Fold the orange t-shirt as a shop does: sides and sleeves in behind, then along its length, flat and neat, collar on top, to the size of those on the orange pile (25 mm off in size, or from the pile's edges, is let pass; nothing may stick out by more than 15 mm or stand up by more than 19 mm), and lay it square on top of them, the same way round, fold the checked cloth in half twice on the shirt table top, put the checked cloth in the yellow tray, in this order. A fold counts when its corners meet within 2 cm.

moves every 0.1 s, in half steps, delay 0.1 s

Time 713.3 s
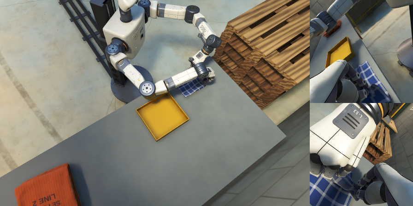C566 R590777417499600499582501557000t515538625i522552626m504551625r488547622l473549609e497747376 L573777441501600501582499557000t515467624i522454624m504452626r488453622l473451610e572743528

R472510480500500500500 L473510481
R472510480 L473512481
R470514481 L473514481
R470516481i498487495e466504478 L473516481
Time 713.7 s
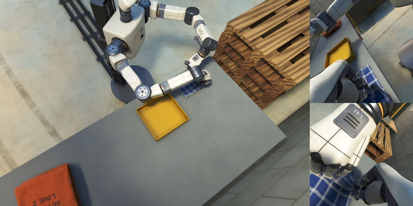C566 R584779413499600499582501557000t515538625i522552626m504551625r488547622l473549609e491749372 L567779437501600501582499557000t515467624i522454624m504452626r488453622l473451610e572744525

R473520481 L473518481
R474520480 L474520483
R476522484 L476524484e498504492
R476524484 L476526484
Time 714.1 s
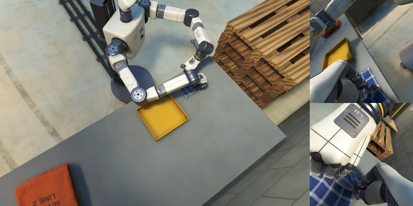C566 R578783409499600499582501557000t515538626i521551626m504551625r488547622l473549609e485750368 L562783433501600501582499557000t515467624i522454624m504452626r488453622l473451610e571746523

R477528485 L479526484
R480530486 L481530488
R483532487 L484530489
R484532489 L485532490
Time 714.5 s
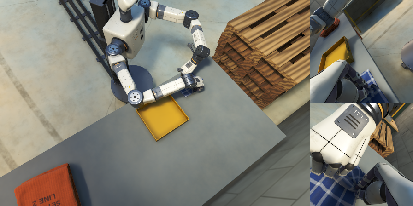C566 R574789406499600499582501557000t515538626i520551626m504551625r488547622l473549609e480753365 L558789430501600501582499557000t515467624i522454624m504452626r488453622l473451610e570748521

R488530491 L488528491
R491524493 L491524493
R494518497 L495518496
R496514498 L496514498
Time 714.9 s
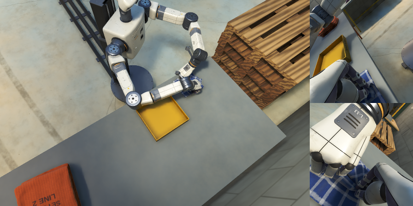C566 R571794404499600499582501557000t515538626i520551626m504551625r488547622l473549609e477756364 L556794429501600501582499557000t515467624i522454624m504452626r488453622l473451610e570752520

R496508498 L497508499
hold
R500500500
hold
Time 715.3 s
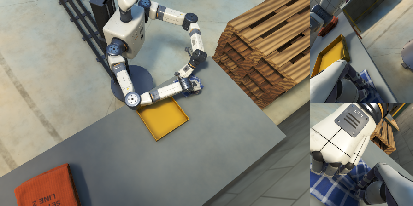C566 R571796404499600499582501557000t515538626i520551626m504551625r488547622l473549609e476757363 L555796428501600501582499557000t515467624i522454624m504452626r488453622l473451610e570753519

hold
hold
Rt502522492m501495498l500501500 L501504502t502482494
Rt501512496i500497499m500503500r499508501l497508502 L501506502t501491497i499497501m500496500r499491501l498494501
Rt501492499i501515501m500515500r499519501l496520502 L501506502t500508500i501477504m499479501r499476502l497478502
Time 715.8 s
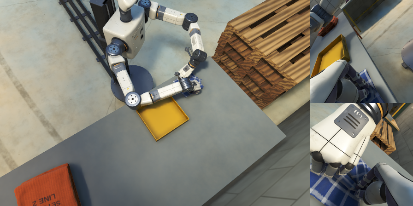C566 R571796404499600499582501557000t515538626i520551626m504551626r488548622l473549609e476757364 L555796429501600501582499557000t515467624i522454624m504452626r488453622l473451610e570753520

Rt500478499i501527500m500525500r499528500l500525501 Lt500521500i501468502m500469500r499468501l499470501
Rt500473499i500526499m500522500r500521500l501521499 Lt500525501i500469501m500475500r500477500l501475499
Rt500481500m500514500r501511499l501512499 Lt500517500i499481498r501490498
Rm500507499r501507499l501509499 Li499490498m500492500r501493498l502492498
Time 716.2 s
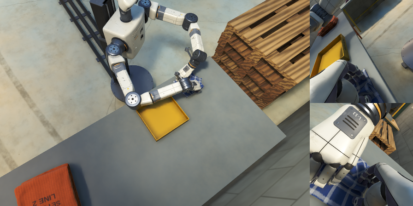C566 R571796404499600499582501557042t515518625i521576626m504575626r487574623l471575610e476757364 L555797429501600501582499557047t515486625i522424627m504424626r487423623l472422611e570753520

Rt500499500m500503500
Lm500496499l500496499
Rr500502500
hold
hold
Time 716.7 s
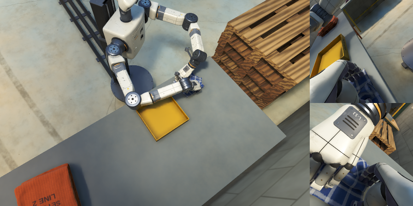C566 R571796404499600499582501557050t515514624i521579625m504579625r488580622l472582610e476757364 L555797429501600501582499557057t515489624i521417626m504418625r487417621l472415609e570753520

R499500498 L499500498
R498500497 L498502497
R495500496 L495502496
R492502495 L494504497
R491502493 L490502494
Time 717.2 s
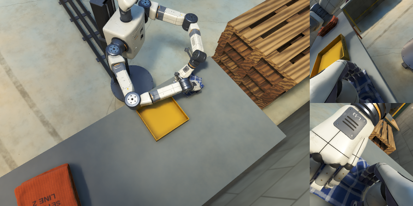C566 R570796403499600499582501557050t515514624i521579625m504579626r488580622l472582610e475757363 L555797428501600501582499557057t515489624i521417626m504418625r487417621l472415609e570753519

R491500493 L489502493
R491500493 L489500493
R489500493 L489500493
R489500493 L489500493
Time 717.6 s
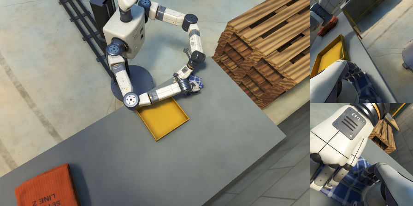C566 R569796402499600499582501557050t515514624i521579625m504579626r488580622l472582610e473757362 L553797427501600501582499557057t515489624i521417626m504418625r487417621l472415609e569754518

R489500493 L488500491
R491500493 L489500493
R491500493 L489500493e499494494
R491500493 L491500493e499494494
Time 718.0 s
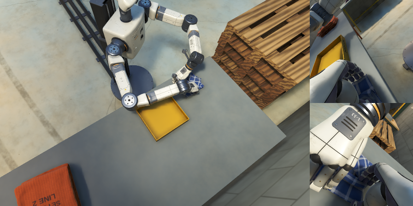C566 R566796400499600499582501557050t515514624i521579625m504579626r488580622l472582610e471757362 L550797425501600501582499557057t515489624i521417626m504418625r487417621l472415609e569754517

R492500495 L491500493e499494494
R494500497 L492500495
R496502498
hold
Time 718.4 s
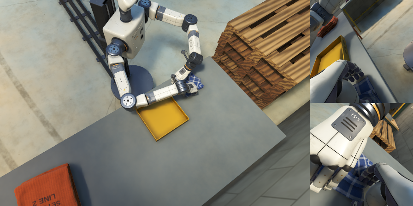C566 R565796399499600499582501557050t515514624i521579625m504579626r488580622l472582610e469757361 L549797424501600501582499557057t515489624i521417626m504418625r487417621l472415609e569753516

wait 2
R499500498 L497500499
R496500498 L496500498
R494500497 L495500496
R492500495 L492500495
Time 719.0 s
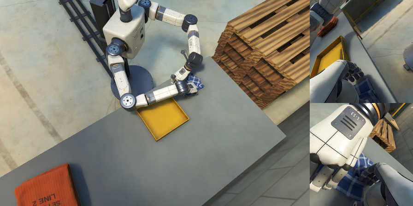C566 R565796399499600499582501557050t515514624i521579625m504579626r488580622l472582610e469757361 L548797424501600501582499557057t515489624i521417626m504418625r487417621l472415609e569753515

R491500493 L490500494
R491500493 L489500493
R490500494 L489500493
R489500493 L489500493
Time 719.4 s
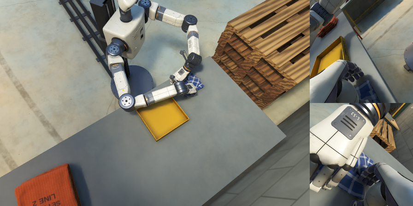C566 R563796398499600499582501557050t515514624i521579625m504579626r488580622l472582610e467757360 L546797423501600501582499557057t515489624i521417626m504418625r487417621l472415609e568753514

R489500493 L489500493
R489500493 L489500493
R490500494 L491500493500502500500
R492500495 L492500495
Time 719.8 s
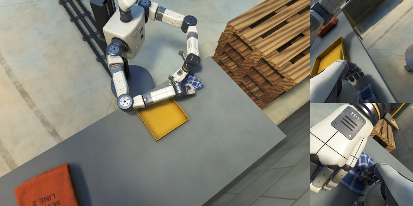C566 R561796397499600499582501557050t515514624i521579625m504579626r488580622l472582610e465757359 L544797421501600501582499557057t515489624i521417626m504418625r487417621l472415609e568753513

R495500496 L495500496
R496500498 L495500496
hold
hold
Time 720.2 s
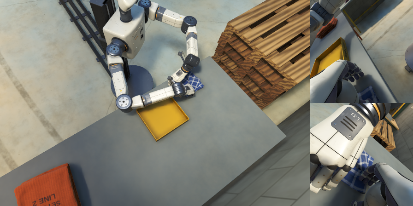C566 R559796396499600499582501557050t515514624i521579625m504579626r488580622l472582610e463757359 L543797420501600501583499556057t515489624i521417626m504418625r487417621l472415609e567753512

R499500498
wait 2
R500496500 L500496500
R500488500 L501488502
R497480499 L504480502
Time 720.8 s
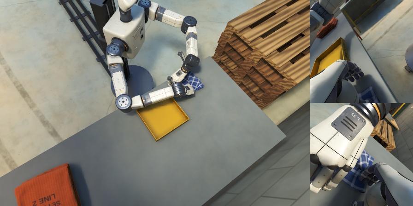C566 R559796396499600499582501557050t515514624i521579625m504579626r488580622l472582610e463757359 L543797420501600501583499556057t515489624i521417626m504418625r487417621l472415609e567753511

R496474498 L505476504500498500500
R496470493e495480496 L513474506
R495468491e496484498 L521474511
R493470488e494484497 L529478513
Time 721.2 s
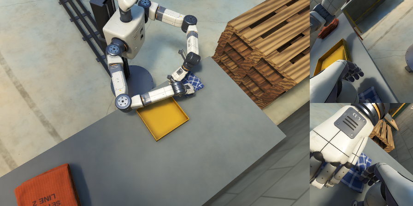C566 R559791395499600499582501557050t515514624i521579625m504579626r488580622l472582610e463754359 L544792421501600500582499557057t515489624i521417626m504418625r487417621l472415609e568751512

R493474488e492492498 L530484515
R493482488e492496498 L528492516
R495486491e495498499 L526492513
R498490492e496492498 L521496508
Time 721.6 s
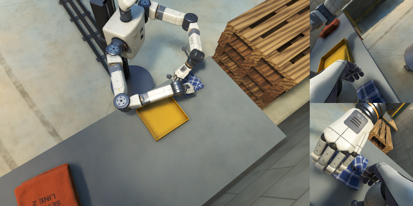C566 R557786393499600499582501557050t515514624i521579625m504579626r488580622l472582610e461752358 L550789424501600501582499557057t515489624i521417626m504418625r487417621l472415609e569749515

R499492494e497496499 L515498505e503496505
L508498505
hold
hold
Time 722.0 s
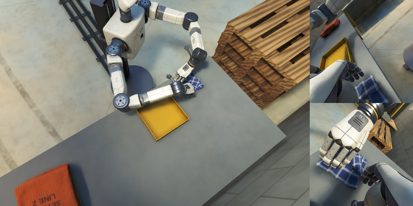C566 R557784391499600499582501557050t515514624i521579625m504579626r488580622l472582610e461752358 L553788425501600501582499557057t515489624i521417626m504418625r487417621l472415609e569748516

hold
R504502502
R509502504
R517504509
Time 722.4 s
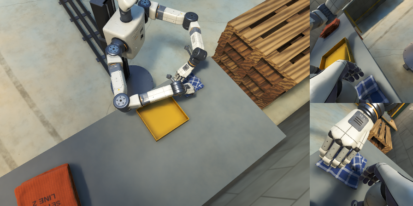C566 R557784392499600499582501557050t515514624i521579625m504579626r488580622l472582610e461752358 L553788426501600501582499557057t515489624i521417626m504418625r487417621l472415609e569748516

R523506512
R531508514
R534508515
R535508516
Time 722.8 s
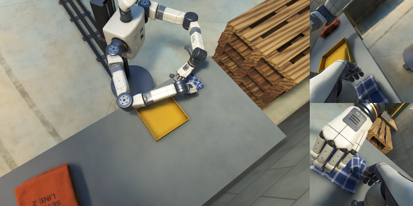C566 R562785394499600499582501557050t515514624i521579625m504579626r488580622l472582610e466752359 L553788426501600501582499557057t515489624i521417626m504418625r487417621l472415609e569748516

R537508515
R537512515
R535516516
R526526513
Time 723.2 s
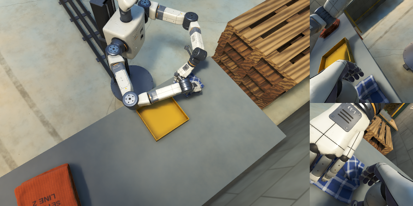C566 R570787397499600499582501557050t515514624i521579625m504579626r488580622l472582610e473753362 L553788426501600501582499557057t515489624i521417626m504418625r487417621l472415609e569748516

R518532508
R509532504
R503528501
R500522500
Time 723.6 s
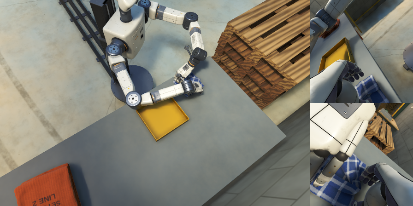C566 R573793399499600499582501557050t515514624i521579625m504579626r488580622l472582610e477756364 L553788425501600501582499557057t515489624i521417626m504418625r487417621l472415609e569748516

R497516499
R495508496e494498497
R491502493e490494494
R489498493
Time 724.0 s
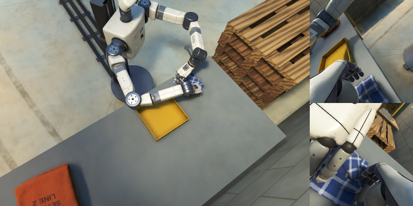C566 R572796398499600499582501557050t515514624i521579625m504579626r488580622l472582610e476757364 L553788426501600501582499557057t515489624i521417626m504418625r487417621l472415609e569748516

R487500494
R489500493 L500500500
R490500492
R488500491
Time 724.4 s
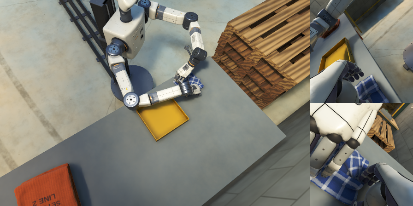C566 R570796397499600499582501557050t515514624i521579625m504579626r488580622l472582610e474757363 L553788426501600501582499557057t515489624i521417626m504418625r487417621l472415609e569748516

R488500491
R489500493
R489500493
R489502493
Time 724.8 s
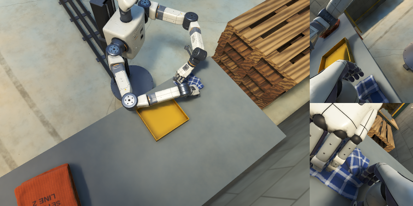C566 R568796395499600499582501557050t515514624i521580625m504579626r488580622l472582610e471757362 L553788426501600501582499557057t515489624i521417626m504418625r487417621l472415609e569748516

R488500491
R489500493
R489500493
R489500493
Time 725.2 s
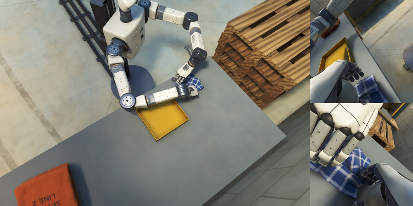C566 R565796394499600499582501557050t515514624i521580625m504579626r488580622l472582610e469757361 L553788426501600501582499557057t515489624i521417626m504418625r487417621l472415609e569748516

R490500492
R489500493
R489500493
hold
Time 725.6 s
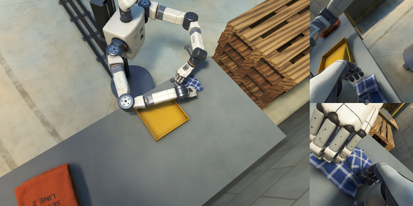C566 R563796392499600499582501557050t515514624i521580625m504579626r488580622l472582610e466757360 L553788426501600501582499557057t515489624i521417626m504418625r487417621l472415609e569748516

hold
hold
R504500502t500504500i500496500m500496500r500496500l500498500
R505500504t500505500i500495500m500495500r500495500l500497500
R506500506t500505500i500495500m500494500r500495500
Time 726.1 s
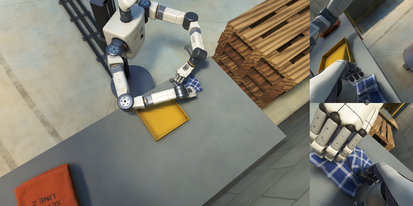C566 R563796392499600499582501557049t515515624i521579625m504578626r488579622l472581610e466757360 L553788426501600501582499557057t515489624i521417626m504418625r487417621l472415609e569748516

R506498506t500505500i500495500m500494500r500495500l500497500
R508498505t500504500i500495500m500494500r500495500l500497500
R508500505t500504500i500495500m500494500r500495500l500497500
R509500507t500504500i500495500m500494500r500495500l500497500
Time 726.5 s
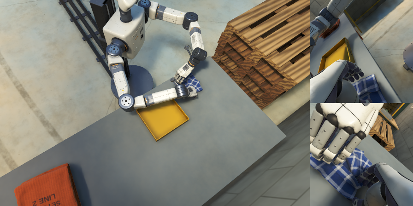C566 R564796393499600499582501557036t515521624i521573625m504571626r488573622l472578610e467757360 L553788426501600501582499557057t515489624i521417626m504418625r487417621l472415609e569748516

R506500506t500504500i500495500m500494500r500495500l500496500
Rt500504500i500495500m500494500r500495500
R501500502t500505500i500494500m500494500r500495500l500496500
Rt500505500i500494500m500494500r500495500l500496500
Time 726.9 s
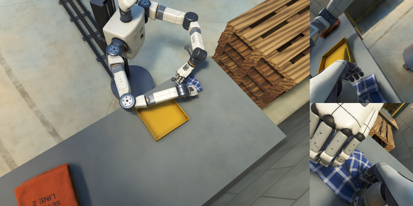C566 R565796394499600499582501557025t515525625i521567626m504563626r488567622l472573610e468757361 L553788426501600501582499557057t515489624i521417626m504418625r487417621l472415609e569748516

Rt500505500i500494500m500494500r500495500l500496500
Rt500505500i500494500m500494500r500495500l500495500
Rt500505500i500494500m500494500r500495500l500495500
Rt499505500i500494500m500494500r500495500l500494500
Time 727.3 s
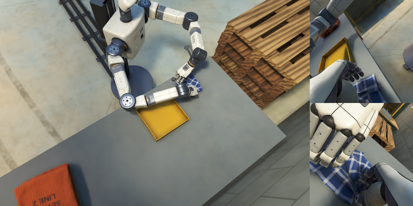C566 R565796394499600499582501557012t516531625i521560626m504556626r488560622l472569610e468757361 L553788426501600501582499557057t515489624i521417626m504418625r487417621l472415609e569748516

Rt499505500i500493500m500494500r500495500l500494500
Rt500506499i500493499m500494499r500495500l500494500
Rt500506499i500492498r500494500l500494500
Rt500506500r500494500l500494500
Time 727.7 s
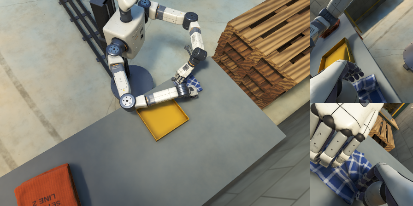C566 R565796394499600499582501557000t515536625i521553626m504549626r488554622l472561610e468757361 L553788426501600501582499557057t515489624i521417626m504418625r487417621l472415609e569748516

Rt501504499i500497499r500494500l500490500
Rt501511496i499493498m501495498l500491499
R500498500t502518493i499489496m501494497
Rt502521492i499488495
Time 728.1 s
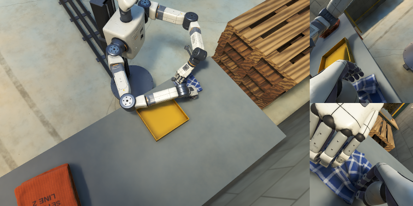C566 R565796394499600499582501557000t515536625i521551626m504548625r488548622l472551610e468757361 L553788426501600501582499557057t515489624i521417626m504418625r487417621l472415609e569748516

R502494499
R502492499t502519493
R502488499
R502486499
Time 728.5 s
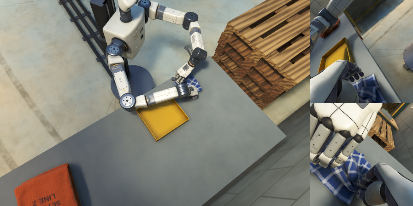C566 R566795394499600499582501557000t515540624i523551626m504544624r488547622l472549609e469757361 L553788426501600501582499557057t515489624i521417626m504418625r487417621l472415609e569748516

R502486499
R500488500
R500490500
R502492499
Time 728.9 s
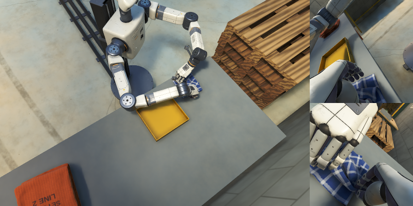C566 R566792394499600499582501557000t515540624i523551626m504544624r488547622l472549609e469756361 L553788426501600501582499557057t515489624i521417626m504418625r487417621l472415609e569748516

hold
R501498502
hold
hold
hold
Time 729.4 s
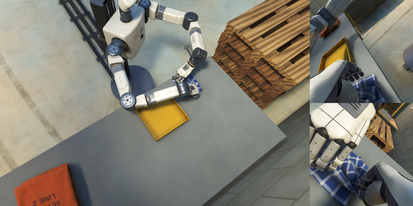C566 R566791394499600499582501557000t515540624i523551626m504544624r488547622l472549609e469755361 L553788426501600501582499557057t515489624i521417626m504418625r487417621l472415609e569748516

L501500495498500501500
L504502491496502505500
L505502485494504510500
L508504482492506514500
L509506476490508515500
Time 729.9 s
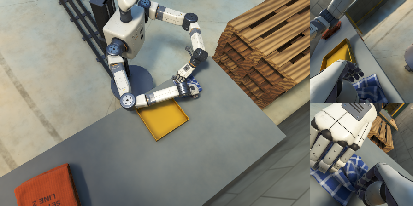C566 R566791394499600499582501557000t515540624i523551626m504544624r488547622l472549609e469755361 L554788424497600498583503556057t515489624i521417626m504418625r487417621l472415609e569750515

L510508473489508516500
L508514474490508518500
L508522479490506518500
L504530486492504514500
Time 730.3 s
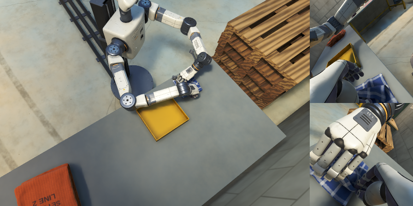C566 R566791394499600499582501557000t515540624i523551626m504544624r488547622l472549609e469755361 L555790418485599491585517550057t515489624i521417626m504418625r487417621l472415609e566755510

L499530491493502509500
L492520495496500505500
L489508497
L487502501500500500500
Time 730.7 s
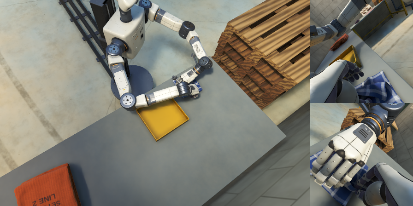C566 R566791394499600499582501557000t515540624i523551626m504544624r488547622l472549609e469755361 L555795416478597487584526548057t515489624i521417626m504418625r487417621l472415609e564761508

L487502501
L486502499
L486500499
L488500503
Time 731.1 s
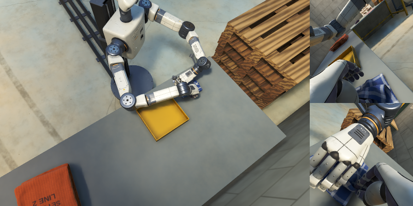C566 R566791394499600499582501557000t515540624i523551626m504544624r488547622l472549609e469755361 L552796416478597487584526548057t515489624i521417626m504418625r487417621l472415609e564761508

L492500507
L493500509
L494500510e506496515
L494500510
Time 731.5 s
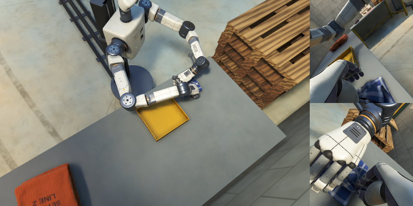C566 R566791394499600499582501557000t515540624i523551626m504544624r488547622l472549609e469755361 L550796417478597487584526548057t515489624i521417626m504418625r487417621l472415609e565762510

L494500510
L493500509
L495500508
L496500505
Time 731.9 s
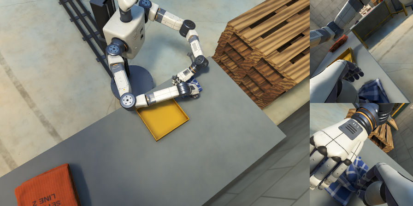C566 R566791394499600499582501557000t515540624i523551626m504544624r488547622l472549609e469755361 L549796419478597487584526548057t515489624i521417626m504418625r487417621l472415609e566762513

hold
hold
hold
L498500501
L497500502
